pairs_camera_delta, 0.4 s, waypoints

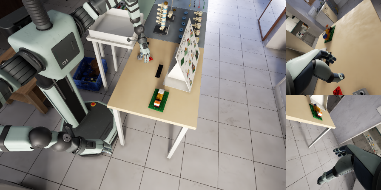R -196 241 748, -3 58 82, 98 -12 12, 81, tips 13 -10 103, 18 89 104, 3 90 105, -11 90 102. L 7 -259 1215, -2 57 82, -47 -73 50, 45, tips 13 -11 105, 20 -68 106, 5 -68 105, -9 -34 55. Base. Camera 908, 3 -57 -82

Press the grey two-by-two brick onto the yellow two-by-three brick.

R: position x=+0 y=+0 z=+0 | L: position x=-26 y=-49 z=+50 rotation rx=-0.1 ry=+6.7 rz=+9.8 grip=+1 thumb thumb_x=+0 thumb_y=+0 thumb_z=+0 index index_x=+0 index_y=+0 index_z=+0 middle middle_x=+0 middle_y=+0 middle_z=+0 ring ring_x=+1 ring_y=-1 ring_z=+0
